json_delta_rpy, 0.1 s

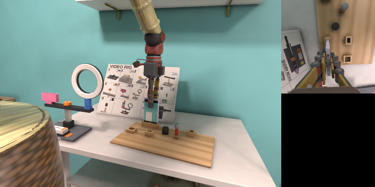R 629 -216 922, 0 0 -100, -99 13 0, 8. Camera -148 -388 1142, 94 27 -22, 28 -96 3

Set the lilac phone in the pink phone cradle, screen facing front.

{"arm": {"position": {"x": -0.5, "y": 0.8, "z": 9.7}, "grip": 0.00}}
